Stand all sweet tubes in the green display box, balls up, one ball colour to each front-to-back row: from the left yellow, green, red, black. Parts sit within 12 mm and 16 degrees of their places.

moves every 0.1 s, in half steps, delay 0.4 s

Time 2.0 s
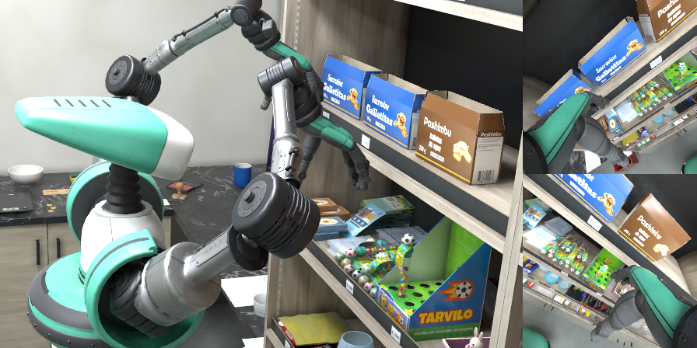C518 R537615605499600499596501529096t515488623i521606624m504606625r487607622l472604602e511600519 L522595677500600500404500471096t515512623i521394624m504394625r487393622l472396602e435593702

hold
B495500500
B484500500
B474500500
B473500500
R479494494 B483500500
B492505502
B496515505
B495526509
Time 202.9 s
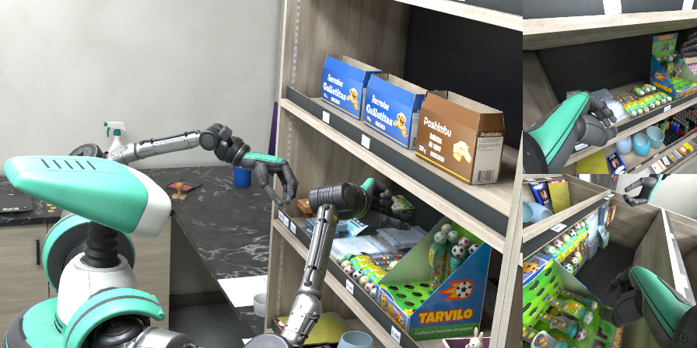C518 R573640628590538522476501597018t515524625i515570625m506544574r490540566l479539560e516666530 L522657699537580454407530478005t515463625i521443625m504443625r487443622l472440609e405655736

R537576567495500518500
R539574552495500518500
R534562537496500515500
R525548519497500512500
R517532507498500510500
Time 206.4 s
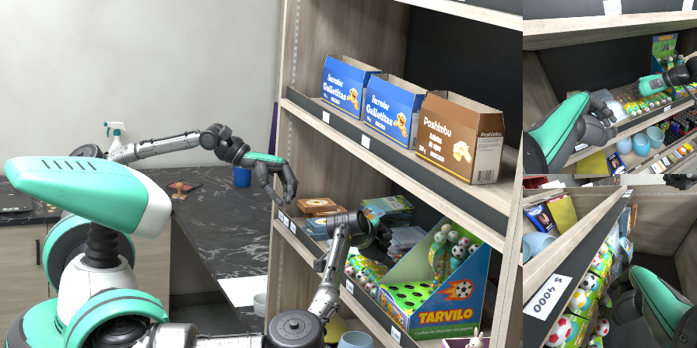C518 R580678665577562517479500598012t515528625i515566626m506544574r490540566l479539560e525672558 L522657699537580454407530478005t515463625i521443625m504443625r487443622l472440609e405656736

Ri501494500
Rt500504499i500499499m500500499l500500499
Rr500500499
Rm500500498
Rl501501499
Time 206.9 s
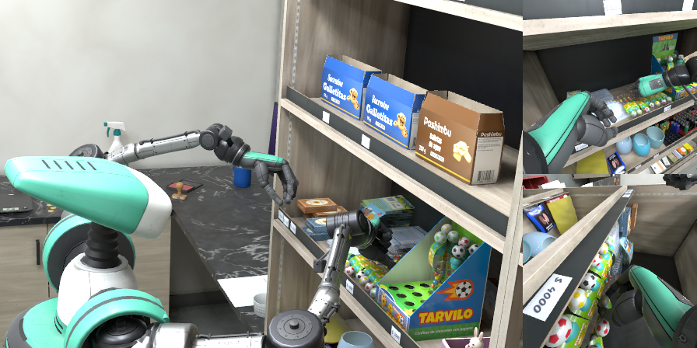C518 R580678665577562517479500598012t515524625i516560626m506544574r490540566l479539560e525672558 L522657699537580454407530478005t515463625i521443625m504443625r487443622l472440609e405656736

Rt500502500i500498500r500500499
hold
hold
hold
hold
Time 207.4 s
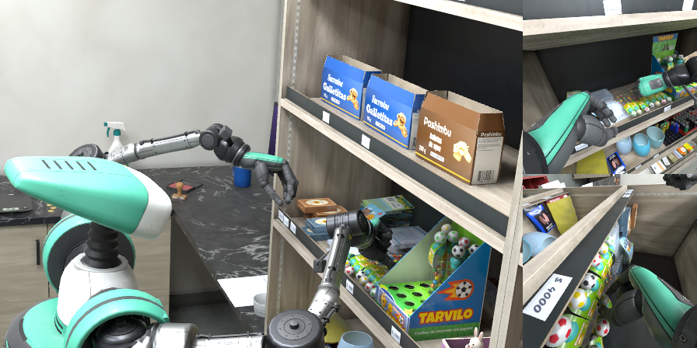C518 R580678665577562517479500598011t515526624i515561625m506544573r490540565l479539559e525672558 L522657699537580454407530478005t515463625i521443625m504443625r487443622l472440609e405656736

hold
hold
hold
hold
hold
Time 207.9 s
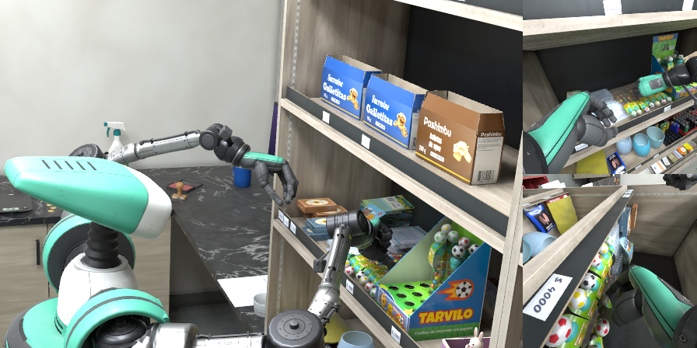C518 R580678665577562517479500598012t515526625i515561626m506544572r490540565l479540558e525672558 L522657699537580454407530478005t515463625i521443625m504443625r487443622l472440609e405656736

hold
hold
Rt500501500i500499500
R499500498t500499500i500501500
Rt500498500i500502500
Rt500498500i500502500
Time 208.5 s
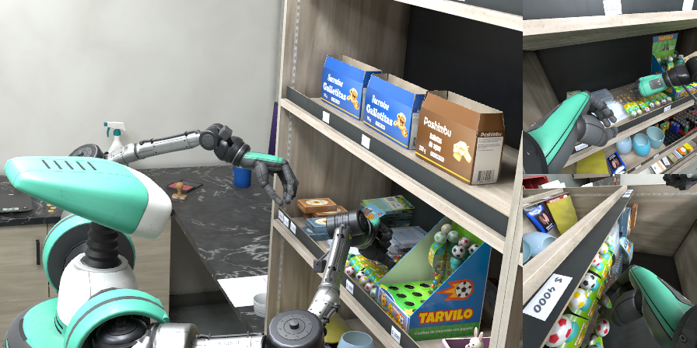C518 R580678665577562517479500598012t515526625i515561626m506544572r490540565l479540558e525672558 L522657699537580454407530478005t515463625i521443625m504443625r487443622l472440609e405656736

Rt500497500i499503500
Rt500497500i499508500m500500501r500500501
Rt500499500l500500501
Ri500505500m500500501
Rr500500501l500499501
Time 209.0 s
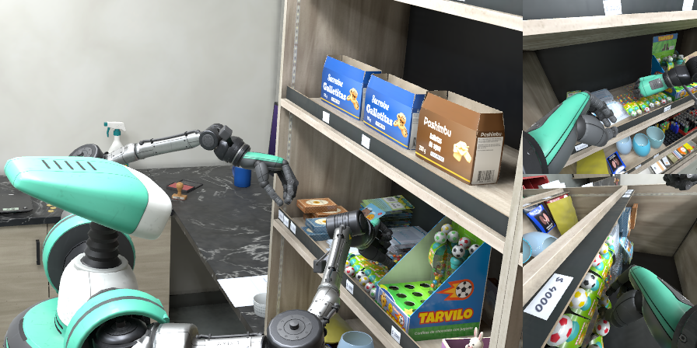C518 R580678665577562517479500598014t515524625i515562626m506544572r490540565l479540558e525672558 L522657699537580454407530478005t515463625i521443625m504443625r487443622l472440609e405656736

Rt500502500m500500501
R502500499t500502500
R501502497
R501504497
R500506496
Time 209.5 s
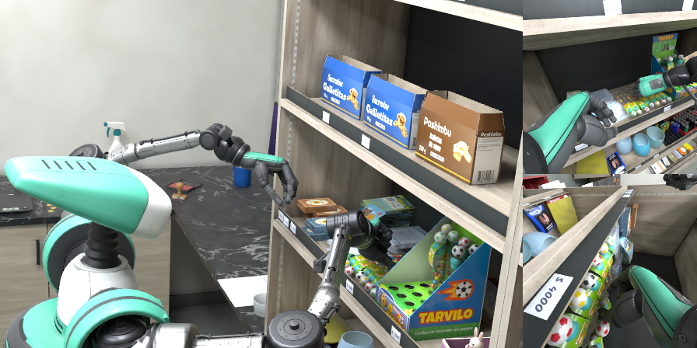C518 R580678665577562517479500598019t515522625i515569626m506544574r490540566l479539559e525672558 L522657699537580454407530478005t515463625i521443625m504443625r487443622l472440609e405656736

hold
hold
hold
Rt500506500i500493500
hold
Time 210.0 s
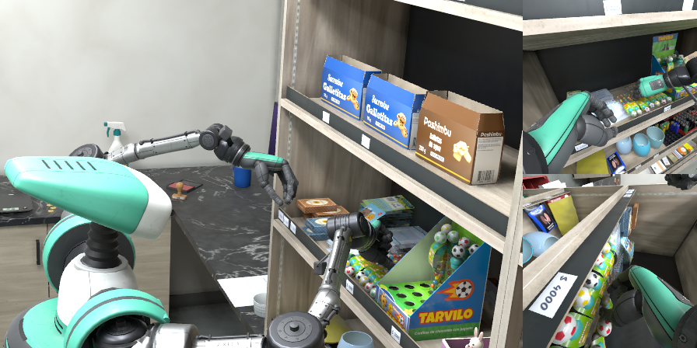C518 R580679665577562517479500598017t515524625i515569626m506544574r490540566l479539560e525672557 L522657699537580454407530478005t515463625i521443625m504443625r487443622l472440609e405656736

Rt500506500i500492500
Rt500501499i500496499
Rt500502499m500500499r500500499l500500499
hold
hold
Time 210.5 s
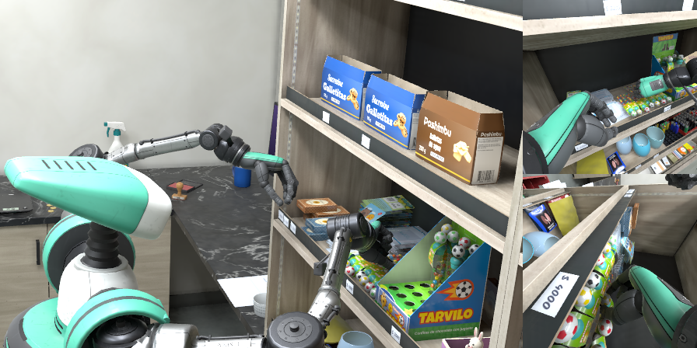C518 R580679664577562517479500598011t515528625i515564626m506544574r490540566l479539560e525673557 L522657699537580454407530478005t515463625i521443625m504443625r487443622l472440609e405656736

Rm500499499r500500499
hold
hold
hold
R497490499502500495500
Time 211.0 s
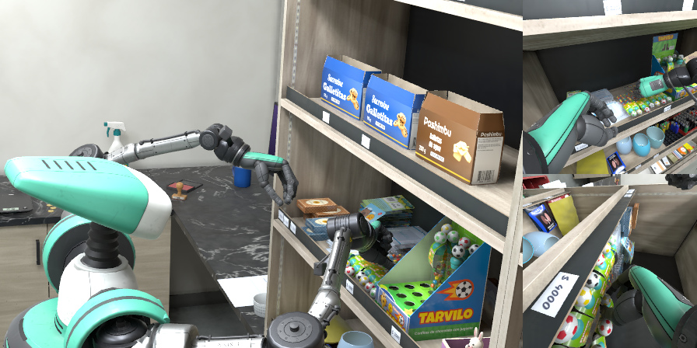C518 R580679665577562517479500598011t515527624i515563626m506544574r490540565l479539559e525672557 L522657699537580454407530478005t515463625i521443625m504443625r487443622l472440609e405656736

R495478498502500490500
R492462497503500483500
R490450498505500478500e496484487
R491438500506500471500e494480483
R496432500508500467500
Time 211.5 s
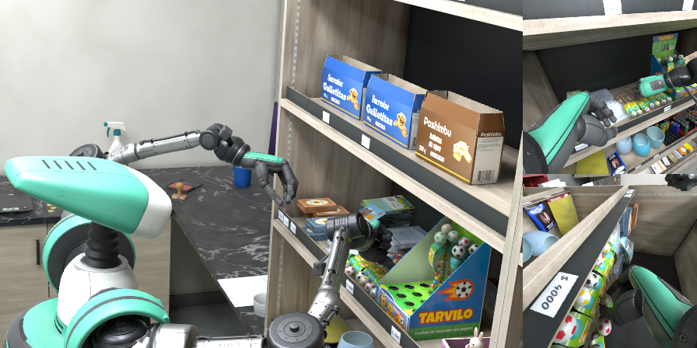C518 R580678665578560517479500598011t515527624i515563626m507543573r490540565l479539559e525672557 L522657699537580454407530478005t515463625i521443625m504443625r487443622l472440609e405656736

R502434499508500465500
R510436502507500463500
R517446503507500463500
R520454504508500465500
R522462505507500468500
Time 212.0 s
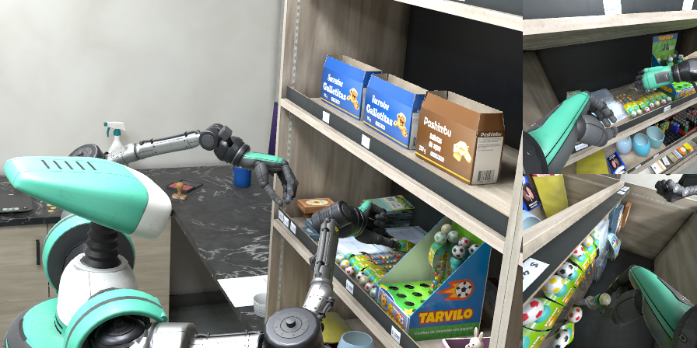C518 R579663664590539520479500598011t515527624i515563626m507543573r490540565l479539559e524669554 L522657699537580454407530478005t515463625i521443625m504443625r487443622l472440609e405656736

R525468506506500471500
R522476505505498478500
R517484503503498483500
R507492501502500490500
Rm500500499l500501499
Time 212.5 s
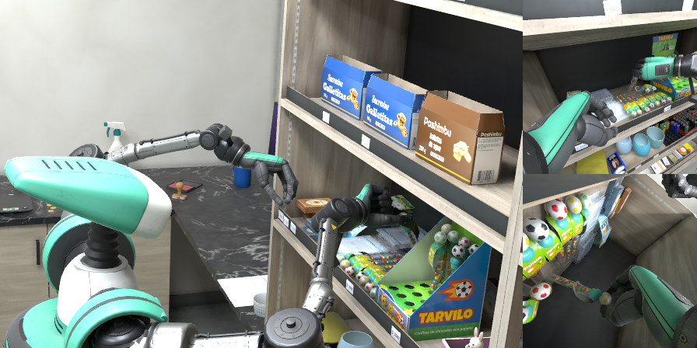C518 R584650665597510521479500598010t515528624i515563626m507543573r490540565l479539559e524669554 L522657699537580454407530478005t515463625i521443625m504443625r487443622l472440609e405656736

R500498500
hold
hold
hold
hold
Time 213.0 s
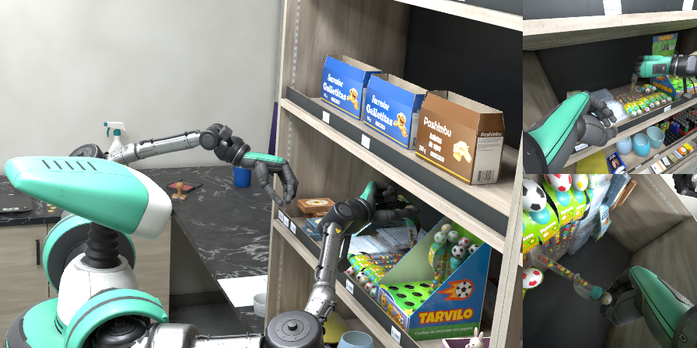C518 R587647666598500521479500598010t515528624i515562626m507543573r490540564l478539558e524670555 L522657699537580454407530478005t515463625i521443625m504443625r487443622l472440609e405656736

hold
Rt501502500
hold
hold
Rt501506499i501495499m500500499r500501499
